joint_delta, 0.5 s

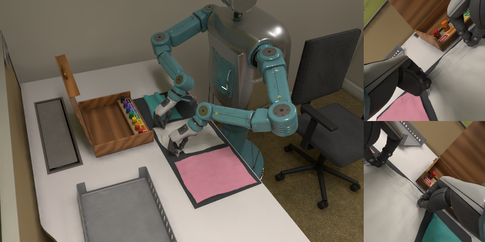R joints 87 -3 -98 89 -144 83 -85, 504 111 27, 1 4 -100, 100 7 2, 0, tips 13 44 124, 21 46 124, 6 50 125. L joints 86 67 -96 123 36 -55 71, 506 266 26, 1 -4 -100, -100 7 -1, 0, tips 13 -38 122, 21 -43 123, 4 -52 122. Torso joints 199. Base. Camera 917 1073 955, -35 -67 -65, -90 42 5

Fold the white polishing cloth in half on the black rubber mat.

R517503519514517518490500t504510497i499497499m499497498 L524509514514539481478500t505476489i497516490m500505498 B500500500
